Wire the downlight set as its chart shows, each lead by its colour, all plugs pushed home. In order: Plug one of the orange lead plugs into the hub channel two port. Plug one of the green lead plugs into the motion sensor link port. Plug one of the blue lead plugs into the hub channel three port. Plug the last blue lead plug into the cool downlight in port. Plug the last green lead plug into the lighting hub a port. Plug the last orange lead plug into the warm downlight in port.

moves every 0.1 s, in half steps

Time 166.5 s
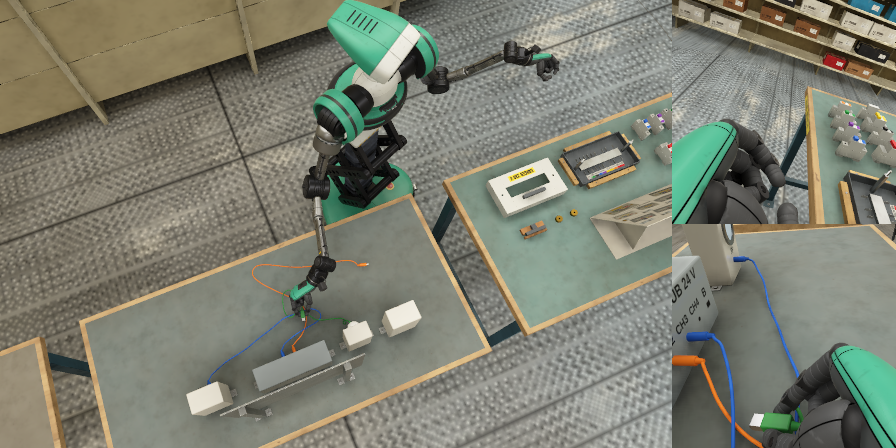C568 R464976349508576436401500487002t516535625i516559625m507545563r490543556l478542551e476952468 L711924575558558442429500429006t518468606i518438608m506457574r490460566l478461560e604956596

hold
Ri503486494
hold
R498510501
R498530501
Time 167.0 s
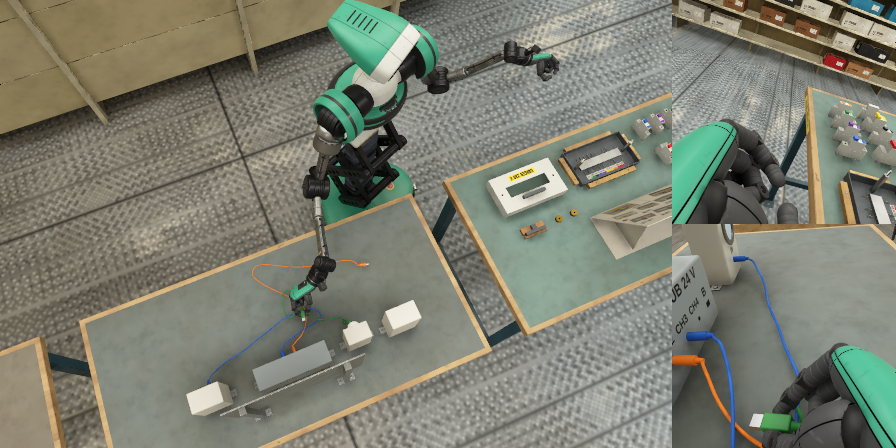C568 R464976349508576436401500487002t516534625i517559625m507545563r490543556l478542551e476952468 L711924575558558442429500429006t518468606i518438608m506457574r490460566l478461560e604956596

R500540500
R500532500
R500516500
Rt501515495i501487496
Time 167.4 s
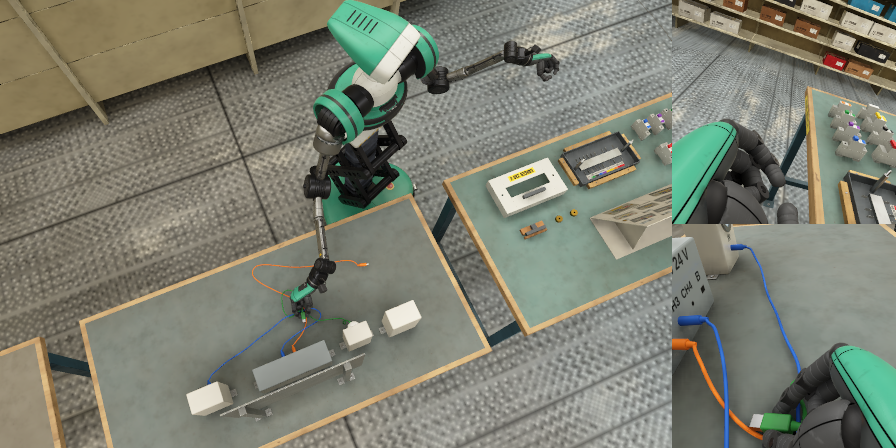C568 R464983349508576436401500487002t516534625i517559625m507545563r490543556l478542551e477952469 L711924575558558442429500429006t518468606i518438608m506457574r490460566l478461560e604956596

hold
hold
R500502500
Ri502485495
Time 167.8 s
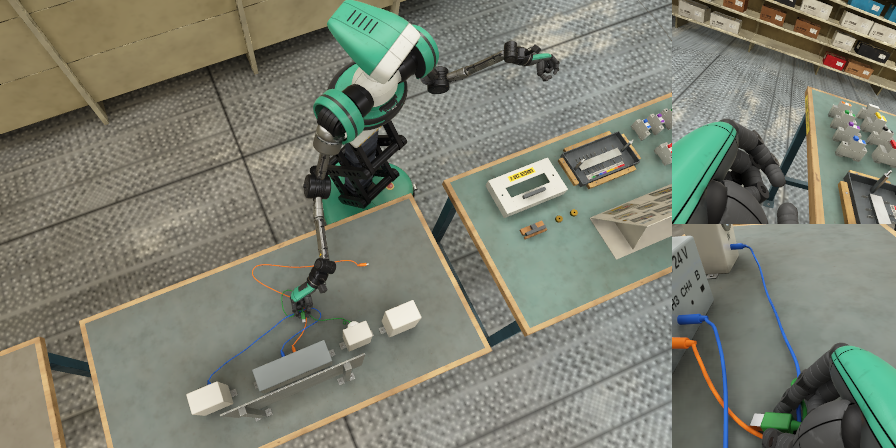C568 R464983349508576436401500487002t516535624i516560625m507545563r490543556l478542551e477952469 L711924575558558442429500429006t518468606i518438608m506457574r490460566l478461560e604956596

Rt500512496i502487496m500500501r500500501
Rt499505498i501495498m500499505r500497503l501498502
Rt499497500i500502500m499499509r500496506l500499505
Rt499495500i500504500m499499509r500499505l501498507
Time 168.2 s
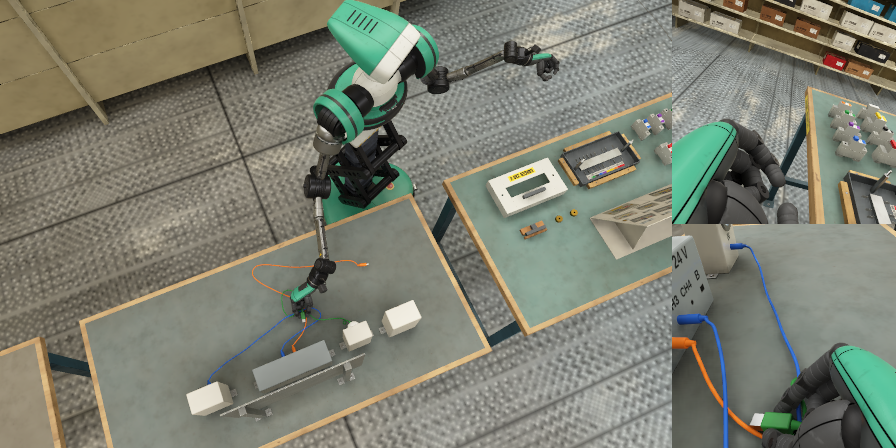C568 R464983349508576436401500487003t516534624i516561625m507544568r490540559l479540554e477953469 L711924575558558442429500429006t518468606i518438608m506457574r490460566l478461560e604956596

Rt498495500r500500504l500499505
Rt498495500i499503500r500500502l500499504
Rt498495500m500500502r500500502l500500502
Ri499502500m500500501r500500502
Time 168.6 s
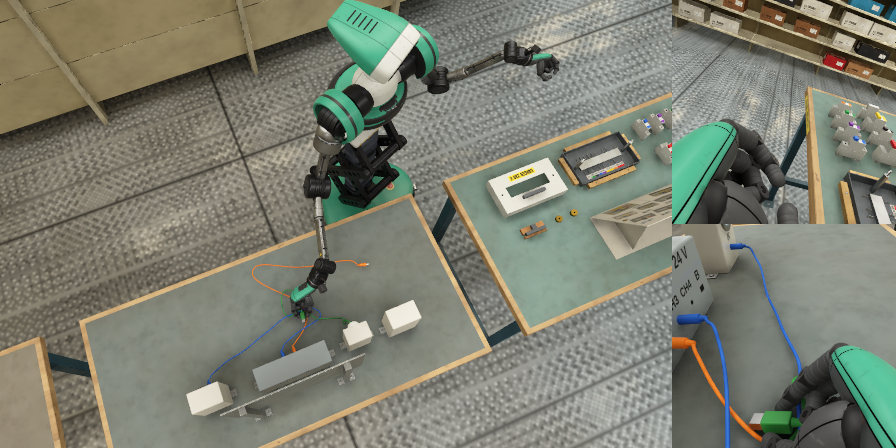C568 R464983349508576436401500487008t516531624i515564625m506543574r490540563l478539559e477953469 L711924575558558442429500429006t518468606i518438608m506457574r490460566l478461560e604956596

R500490500t498496501r500500502
R500472500t499498501i499500500r500500502e490494498
R500450500t500505499i501494499m500500499r499500500l500500499
R500434500t501511497i501490497m500500497r500500497l501500497
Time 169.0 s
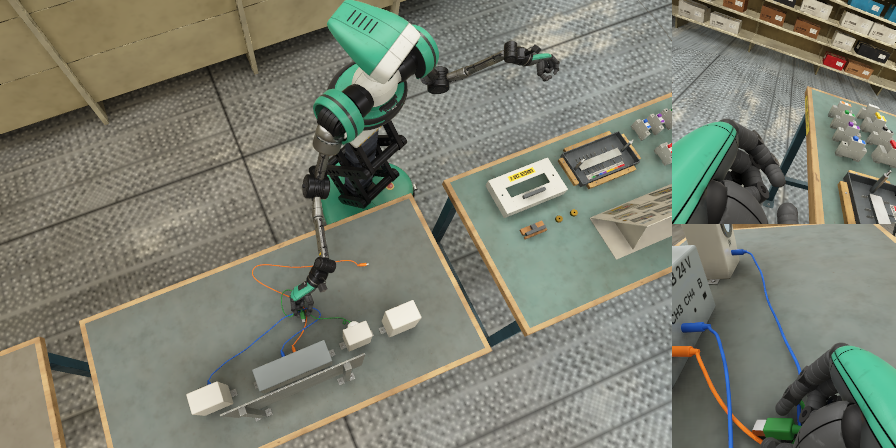C568 R464978350508576436401500487009t515529624i515563625m506543574r490540565l478539560e476952468 L711924575558558442429500429006t518468606i518438608m506457574r490460566l478461560e604955596

R500428500t500501500i500501500m500500501r500500501l501500500
R499426498l500500501
R499444498m500500502r500500502
R500472500
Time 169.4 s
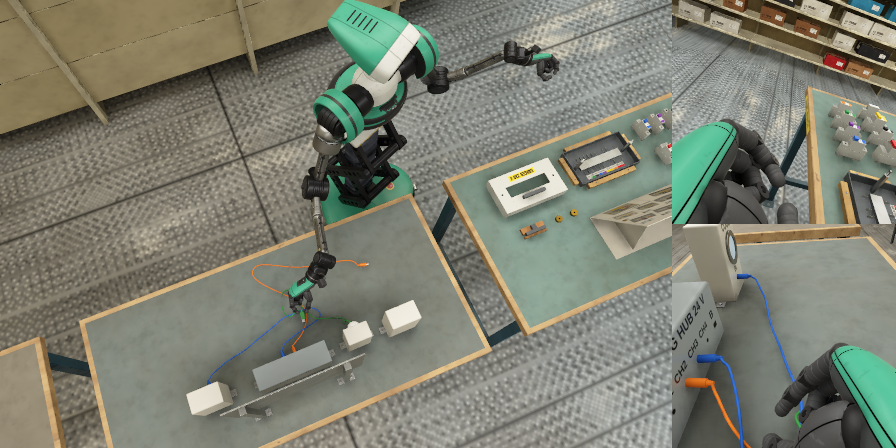C568 R464964350508576436401500487007t515531624i515563625m506543575r490540566l479539560e476950466 L711924575558558442429500429006t518468606i518438608m506457574r490460566l478461560e604955596

hold
hold
R497504504500498500500t500499500
R486520525500486500500t500495500i499505500
